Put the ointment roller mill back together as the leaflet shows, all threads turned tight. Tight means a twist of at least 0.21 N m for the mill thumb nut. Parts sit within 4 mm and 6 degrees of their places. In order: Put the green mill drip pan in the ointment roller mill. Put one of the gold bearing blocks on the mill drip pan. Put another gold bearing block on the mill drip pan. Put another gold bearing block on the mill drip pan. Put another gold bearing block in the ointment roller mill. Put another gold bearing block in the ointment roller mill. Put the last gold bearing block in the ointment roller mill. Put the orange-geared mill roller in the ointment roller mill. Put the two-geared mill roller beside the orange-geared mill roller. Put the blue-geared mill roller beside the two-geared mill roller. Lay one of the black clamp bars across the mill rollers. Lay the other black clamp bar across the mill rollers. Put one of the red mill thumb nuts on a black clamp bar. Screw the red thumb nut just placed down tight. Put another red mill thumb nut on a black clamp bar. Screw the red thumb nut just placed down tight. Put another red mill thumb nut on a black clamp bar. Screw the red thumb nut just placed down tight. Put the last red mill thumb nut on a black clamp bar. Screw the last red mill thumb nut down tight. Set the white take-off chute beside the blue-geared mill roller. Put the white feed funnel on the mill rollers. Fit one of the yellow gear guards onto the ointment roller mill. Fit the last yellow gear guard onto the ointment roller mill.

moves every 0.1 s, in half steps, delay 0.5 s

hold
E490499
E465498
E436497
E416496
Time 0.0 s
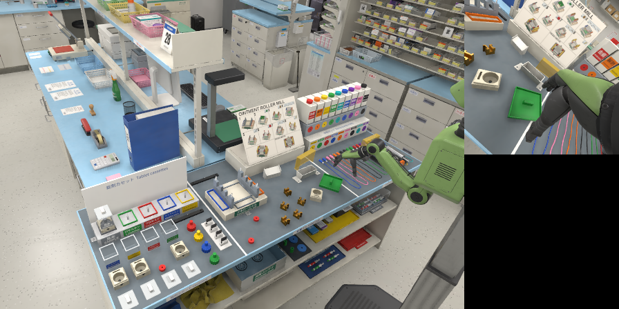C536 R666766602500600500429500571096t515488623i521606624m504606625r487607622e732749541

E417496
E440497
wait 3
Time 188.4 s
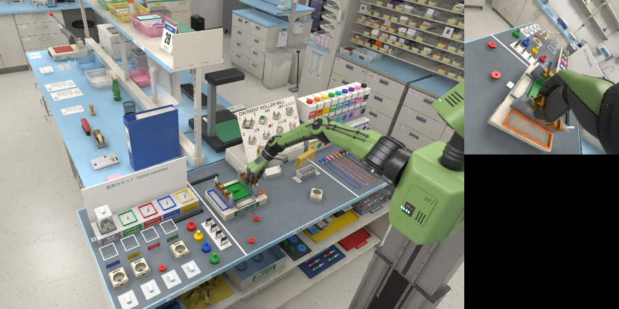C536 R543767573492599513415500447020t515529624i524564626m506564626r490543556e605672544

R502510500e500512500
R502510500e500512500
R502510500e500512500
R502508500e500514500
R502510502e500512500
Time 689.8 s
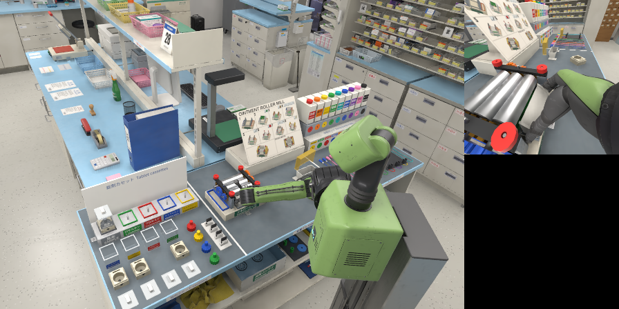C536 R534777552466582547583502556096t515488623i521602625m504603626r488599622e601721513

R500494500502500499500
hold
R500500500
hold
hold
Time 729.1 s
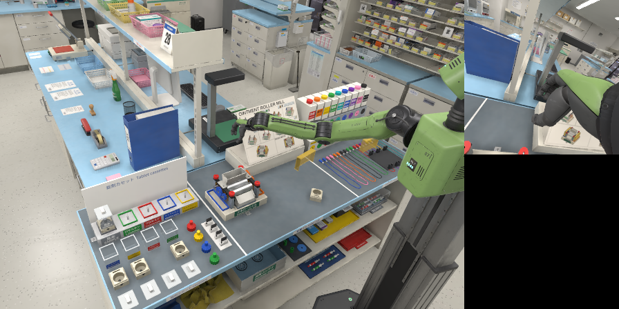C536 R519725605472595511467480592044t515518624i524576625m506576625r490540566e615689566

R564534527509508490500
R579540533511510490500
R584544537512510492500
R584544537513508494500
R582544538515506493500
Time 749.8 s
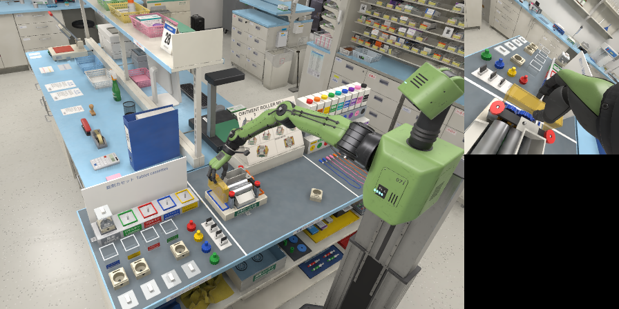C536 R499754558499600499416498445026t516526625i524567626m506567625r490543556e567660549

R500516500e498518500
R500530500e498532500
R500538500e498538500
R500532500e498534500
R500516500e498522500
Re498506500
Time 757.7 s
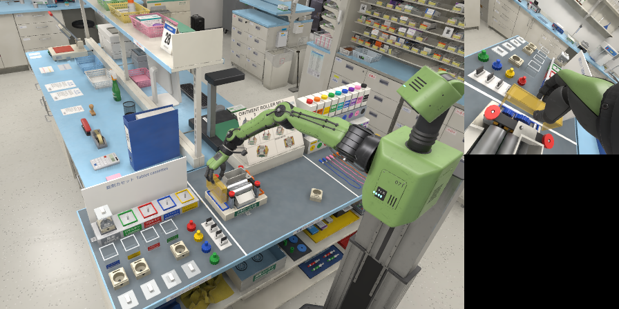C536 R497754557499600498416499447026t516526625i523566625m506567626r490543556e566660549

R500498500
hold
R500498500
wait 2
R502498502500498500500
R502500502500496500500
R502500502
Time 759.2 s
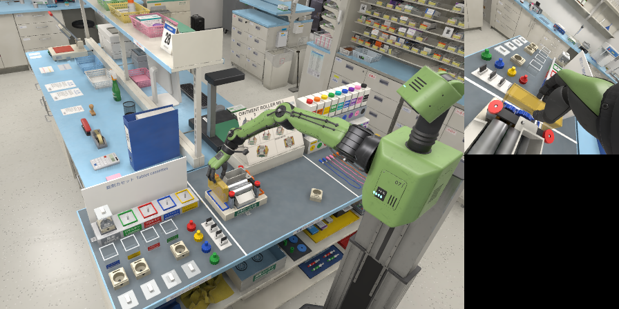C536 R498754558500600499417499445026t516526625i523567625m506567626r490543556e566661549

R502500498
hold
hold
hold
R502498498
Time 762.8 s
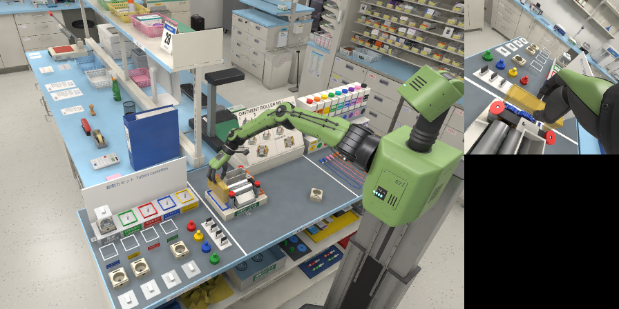C536 R498754558499600498417498444026t516526625i523567626m506567625r490543556e566661549

R500504500e500508500
R500518500t499509498i500495499m500496499e500520500
R500532500e500534500
R498536500e500538500
R498530500e500532500
R500514500
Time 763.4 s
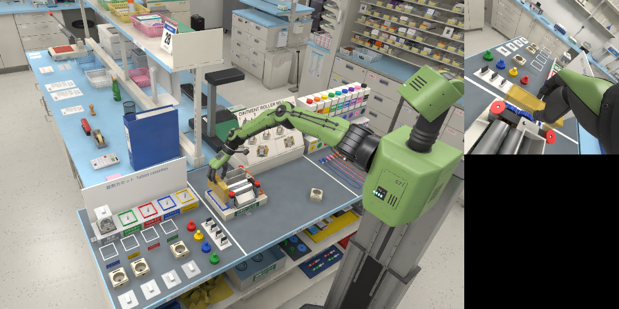C536 R499754558500600498417499445026t516526625i523567626m506567625r490543556e566660549

hold
hold
hold
Rt502508498
hold
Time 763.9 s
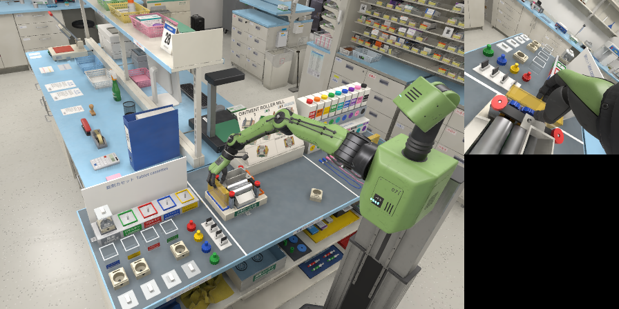C536 R498762558500600498417499444026t514526624i524566626m507567625r490543556e566668549

R500502500
hold
R500504498e500508500
R500506500e500510500
R498508500e500510500
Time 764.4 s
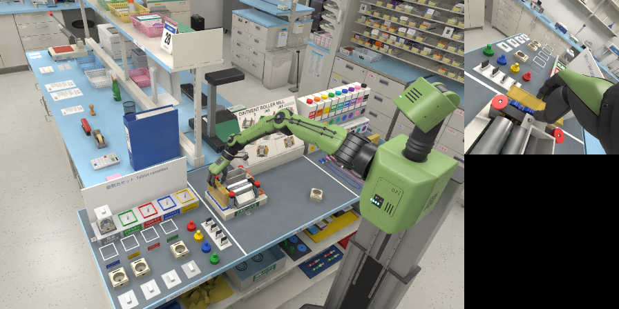C536 R499762558500600498417499444026t515526624i524566626m507567625r490543556e566668549

R498506500e500508500
R500506498
R502504498
R502504498
hold
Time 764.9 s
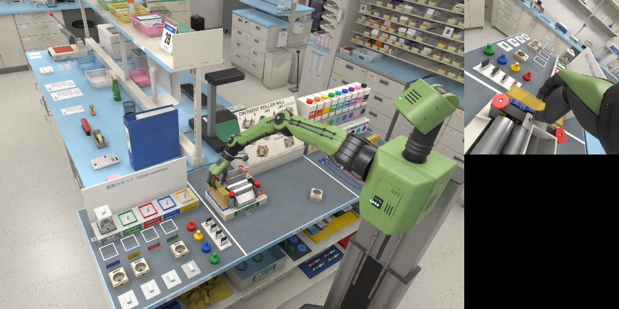C536 R499763558500600498417499444026t515526624i524566626m507567625r490543556e566669549

hold
hold
R500498498
hold
hold
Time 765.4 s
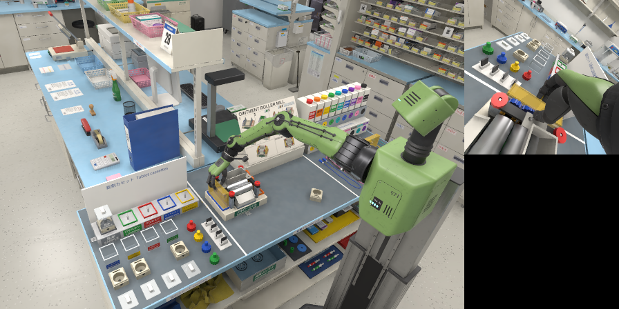C536 R498764558500600498417499445026t515525624i524566626m507567625r490543556e566671549

hold
Rt502508499i500496499
Rt501503500i500498500m500499500
Rt500499500i500501500m500501500
Rt500498500i500502500m500502500
Rt500497500i500503500m500503500
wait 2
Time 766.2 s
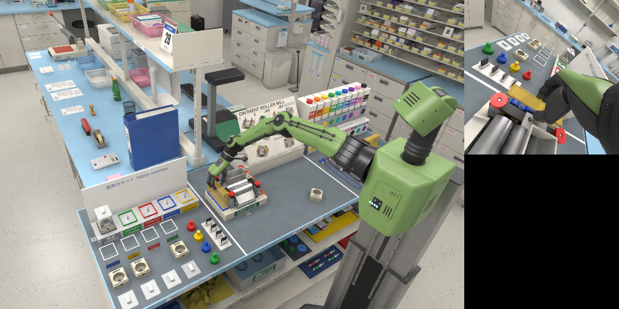C536 R498764558500600498417499444026t515525624i524566626m507567625r490543556e566671549

hold
Rt500498500
hold
hold
Rt501498500
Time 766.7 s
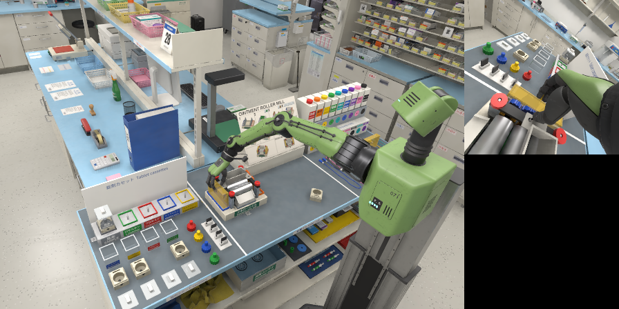C536 R498764558500600498417499444032t515523624i524569626m507570626r490543556e566671549

hold
R502500500t501498500
Rt501497500
hold
R504500502
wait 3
Rt501503501i500493500m500494500r500497510
R500500498t501504501
Ri500493499m500494499
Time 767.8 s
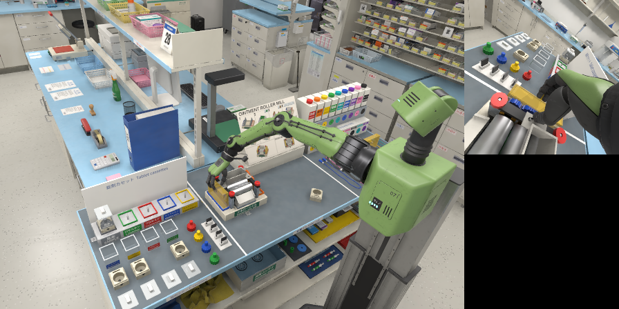C536 R498764558500600498417499444032t514523624i524570626m507570626r490543556e566671549

Rt501502499i500497499m500498499
Rt501507499i499496499m500497499r500500499
Rt501510498i499495499m499496499r500500497
Rt501507499i499496499m500498499
Rm500497499r500500497
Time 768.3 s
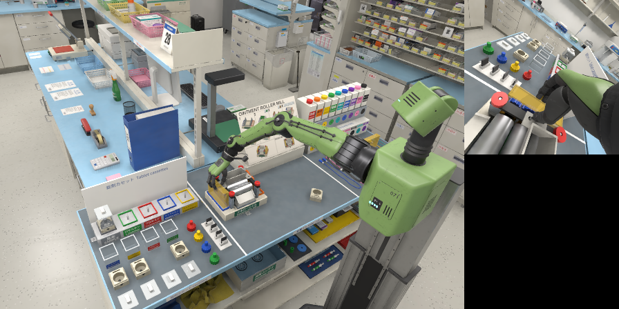C536 R498764558500600498417499444027t514523625i524565626m507566626r490540566e566671549

Rr500500497
hold
hold
Rr500501498
hold
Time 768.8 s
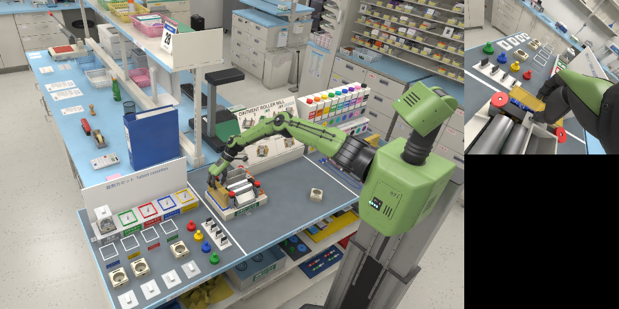C536 R498764558500600498417499444026t514524625i524565626m507565626r490540563e566671549

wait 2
R500500498500502500500
hold
R498500500498504498500
hold
R498498498500504500500
hold
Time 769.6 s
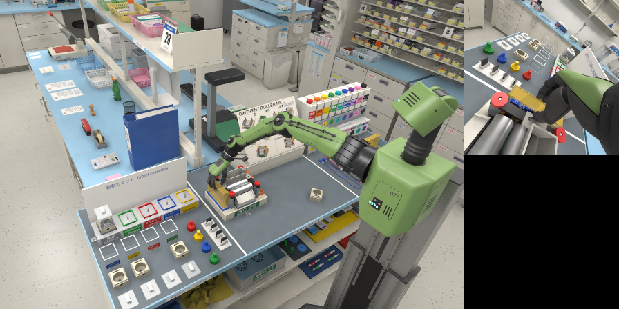C536 R498764558500600498417499445026t514524625i524565626m507565626r490541559e566671549

hold
hold
R500500500
hold
hold
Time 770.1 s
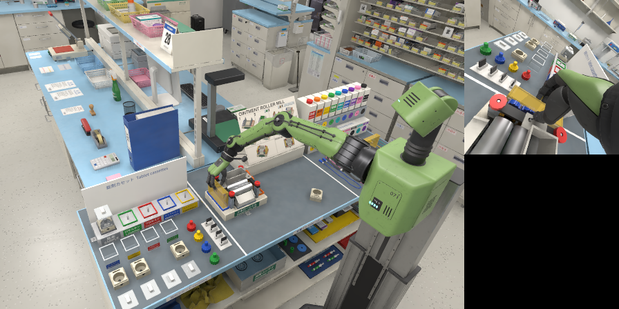C536 R498764558501600497415500447027t514523625i524565626m507565626r490541559e566671549

hold
Rt501503500i500498500m500499500
Rt500499500i500499500m500499500
Rt500498500i500501500m500501500
Rt500497500i500503500m500503500
Rt500496500i500504500m500504500
hold
Rt500495500
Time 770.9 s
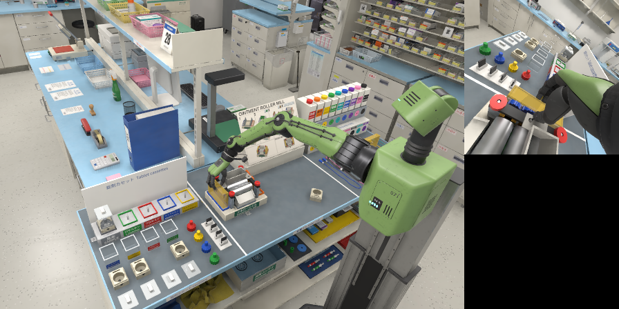C536 R498764558501600498415499447027t514523625i524565626m507566626r490541559e566671549

hold
Rt501495500
Rt501495500
Rt502496500
hold
Rt502496501
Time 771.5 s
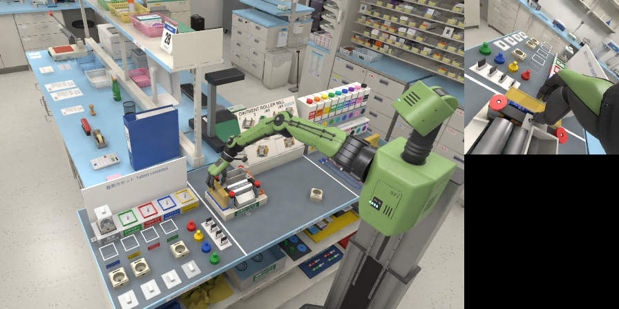C536 R498764558501600498415499447033t514522624i524569626m507570626r490541559e566671549

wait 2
R500490500496498498500t503496501
R500478502494496494500
R498464502492494492500
R496450500491492489500t500504499i500502499m500502499r500499503
R496434500487490489500t499507499m500501499r500499505
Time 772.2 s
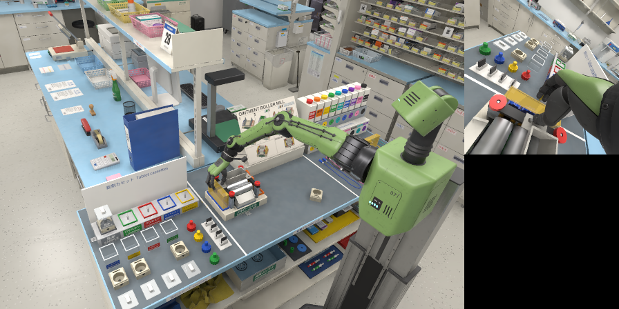C536 R498764558501600498415499447036t513519624i524569626m507570626r490541559e566671549

R498426502485490489500t499503499i500506499m500505499r500499505
R500430502487492489500t500499500i500506500m499506500r500500504
R500444500490494491500t500497500
R502468500
R502488498498498498500
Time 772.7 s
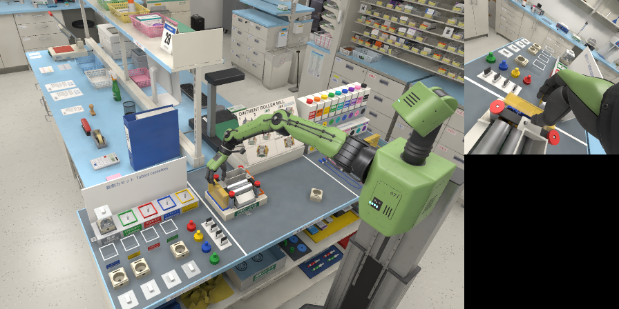C536 R497753558509599490419501442037t515519625i524570625m507571625r490540562e562667547

hold
R500502500
hold
hold
hold
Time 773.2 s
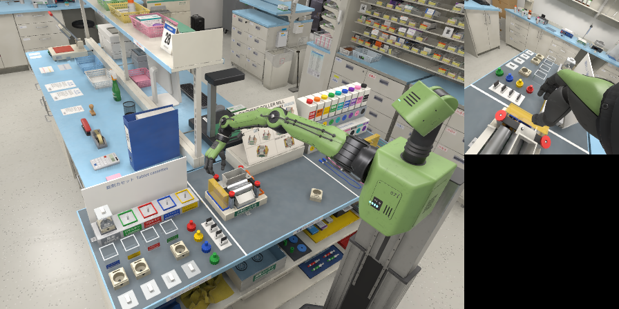C536 R497741558515597483421502438044t515518624i524576625m506577625r490540566e559664545

hold
B498500499
B493500496
B484500492
B475500487
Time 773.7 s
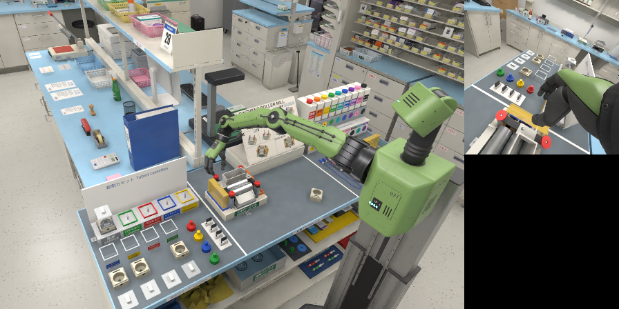C536 R497742558516597483422502438044t515517624i524576625m506577625r490540566e559665545

B467501482
B460501477
R506498504 B453501476
B447501474
B441502469
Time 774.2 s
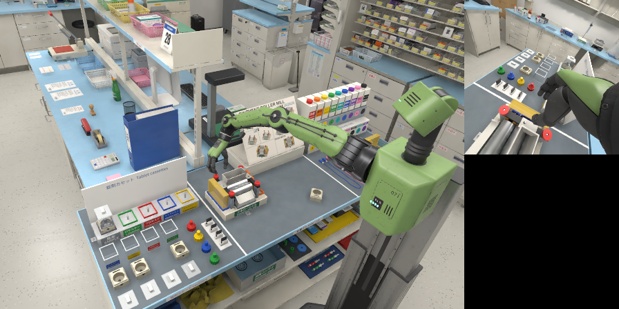C536 R502742563516597483421502439044t515517624i524576625m506577625r490540566e562665548

B436502466
B433502466
B430502465
B428503462
B428503462
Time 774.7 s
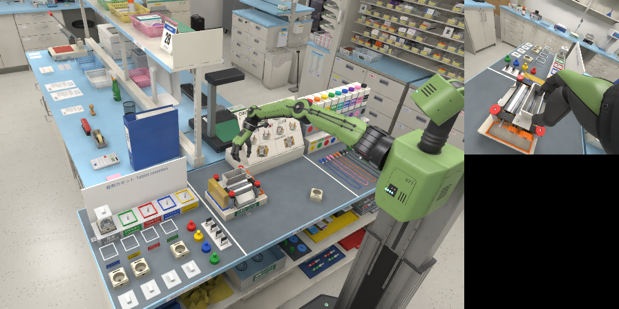C536 R532742590514597482416502446044t515517624i524576625m506577625r490540566e588665568

B429503464
B430502465
B432502466
B436502467
B440502468
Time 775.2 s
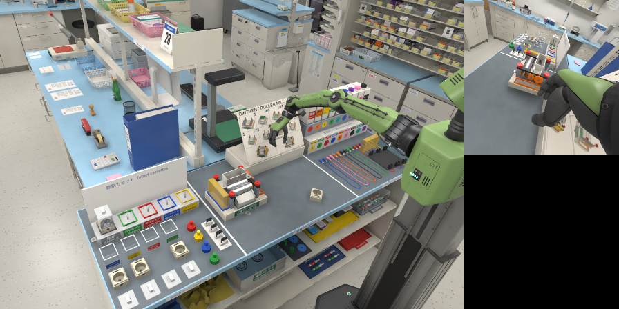C536 R588742629511597479409502460044t515517624i524576625m506577625r490540566e644665600

B445502471
B452502475
B459501480
B466501484
R492500497 B473501487
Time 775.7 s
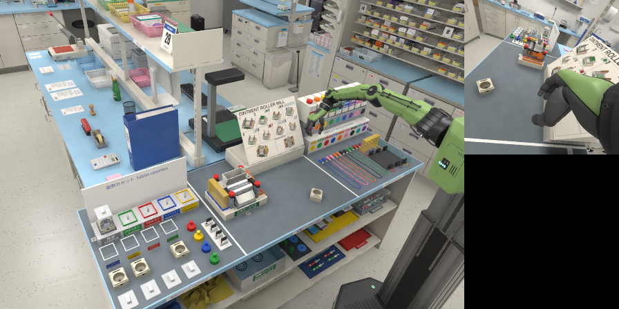C536 R640742655508597478404502472044t515517624i524576625m506577625r490540566e692665619

R494500496 B482501491
B490501496
hold
hold
hold
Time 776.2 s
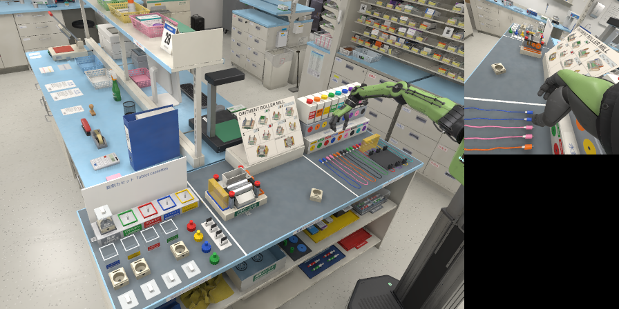C536 R671742666506597478402501479044t515517624i524576625m506577625r490540566e717665627

hold
hold
hold
hold
hold
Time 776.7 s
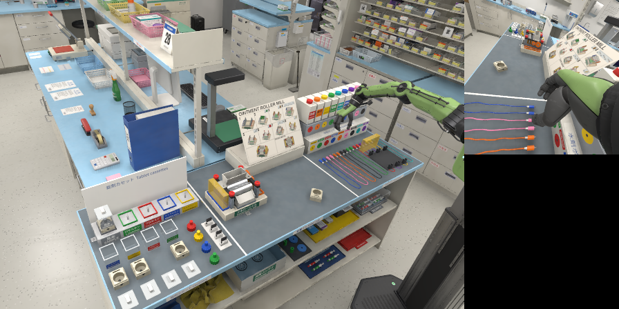C536 R675742667507597478402502479044t515517624i524576625m506577625r490540566e724665629

R516506511500508500500 B500500500
R535514526500516500500
R555522542502526499500
R564526548504532498500
R570528551504534498500
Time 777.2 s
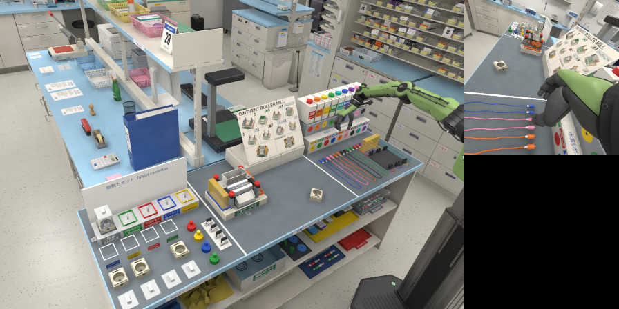C536 R676742668506597478402502480044t515517624i524576625m506577625r490540566e725665629

R572528550506534499500
R571528548506534499500
R572526545506534499500
R571524543506534499500
R573522543506534499500
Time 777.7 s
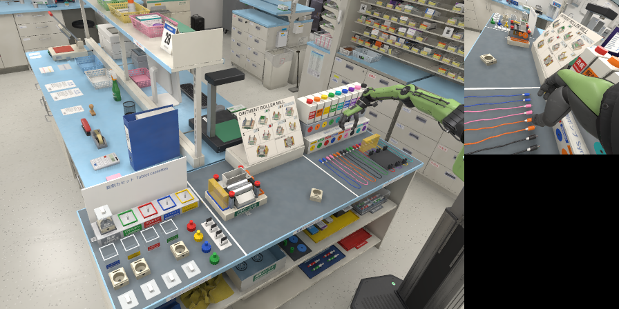C536 R688747677503598478400503500044t515517624i524576625m506577625r490540566e730669629

R571522539506534498500
R570520535506534498500
R570520535506536498500
R571520533506536499500
R569518529506534499500
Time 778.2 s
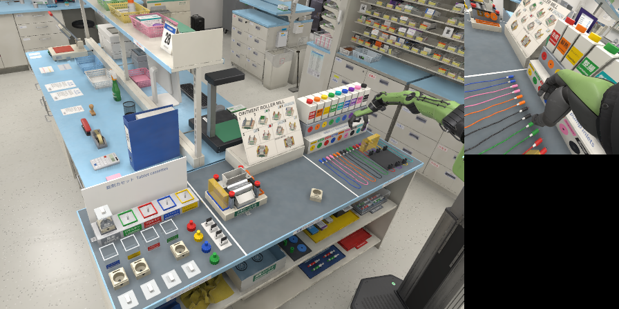C536 R709754691496599484406502534044t515517624i524576625m506577625r490540566e741679627

R568516527506532499500
R562514523506530499500
R552514519506526499500
R540512513504522500500
R528508510504516498500
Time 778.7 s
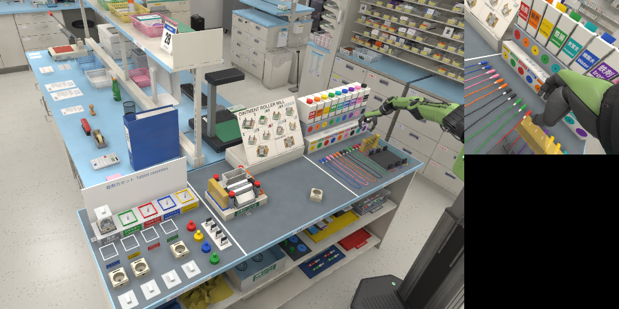C536 R727759700493599490422501563044t515517624i524576625m506577625r490540566e747685625

R515504504502508499500
hold
hold
hold
hold
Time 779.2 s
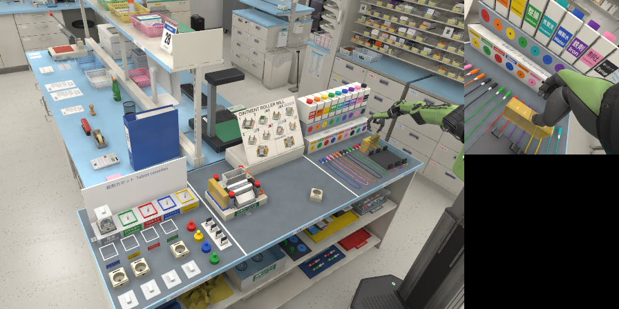C536 R740763704492600497438498578044t515517624i524576625m506577625r490540566e750690622

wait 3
R498498501
hold
R500500500
hold
hold
R497516497501502497500
R495534493503504497500
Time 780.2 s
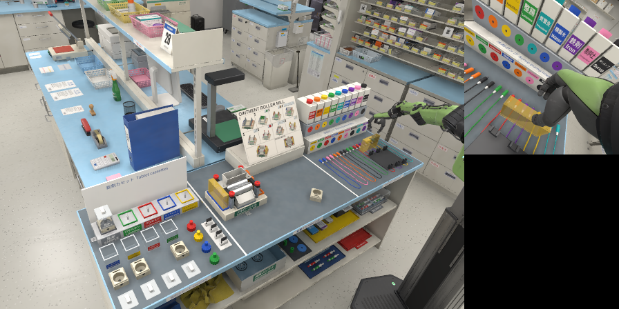C536 R740763705492600497439497579044t515517624i524576625m506577625r490540566e750690622

R497548493507506495500
R500552496508508494500
R501544497510508493500
R499532498509504496500
R498518496
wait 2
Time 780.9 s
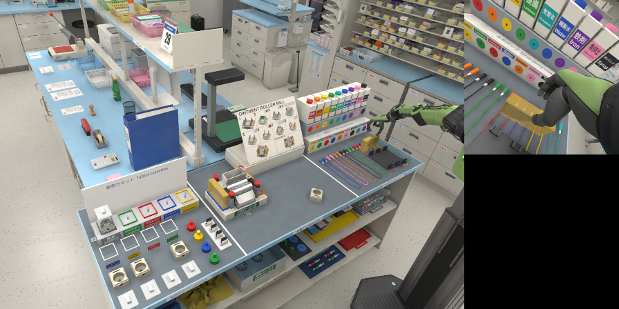C536 R740771704495600500441497581044t515517624i524576625m506577625r490540566e752692621

Rt500505500i500496500m500496500
Rt500506500i500495500m500495500
Rt500506500
Rt500505500i500495500m500495500
Rt500504500i500495500m500495500
Rt500504500i500495500m500495500
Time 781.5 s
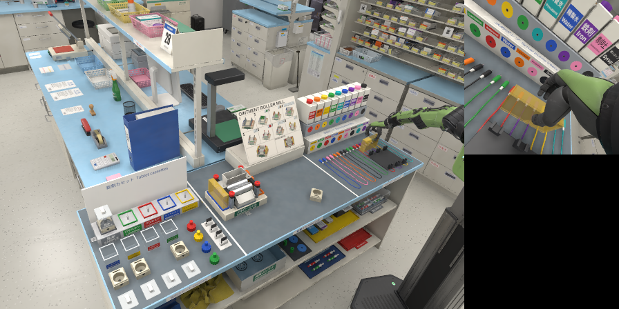C536 R740777703497600505443494582044t515517624i524576625m506577625r490540566e752694620

Rt500504500i500495500m500495500
Rt500501500i499499500m501500500
Rt500505499i499498499m500498499r500500499
Rt501509498i499497499m500497499r500500497
Rm500497499
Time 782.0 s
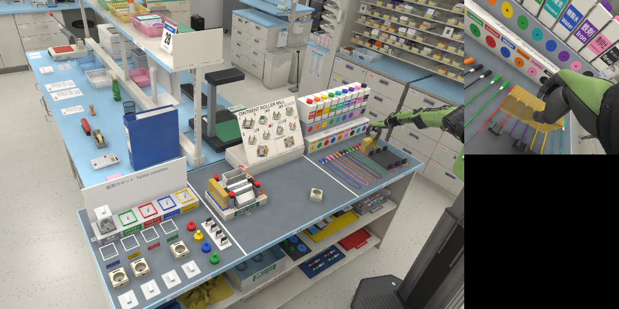C536 R740777703497600505443494582029t515525624i524568625m506569625r490540566e752694620

Rt501509498i500495499m500496499r500500497
Rr500500497
hold
Rr500500497
R500496500
R500484500496498502500r500501497
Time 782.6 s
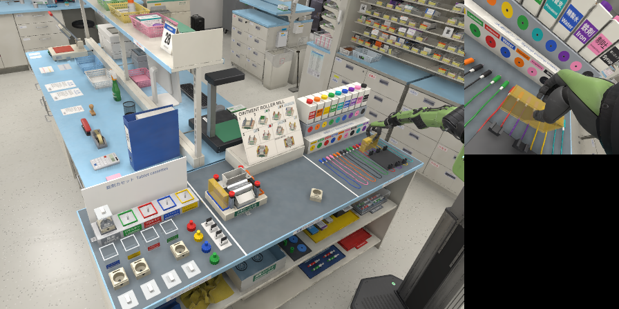C536 R740777704497600505443494582027t515526624i524568625m506568625r490540563e752694620

R501468502493496503500
R501450502489494505500
R496438500488490507500r500501499
R463446494490478507500
R428464485493468503500
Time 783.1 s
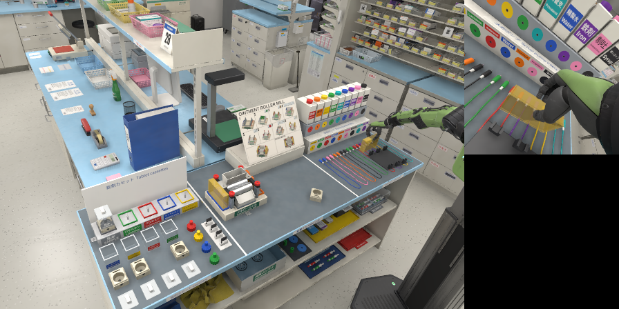C536 R740776703497600505443494582026t515526624i524567625m506567625r490540559e752694620

R413474479496462502500
R413476474496460502500
R417478470496462502500
R422478466496462502500
R423478463496462502500
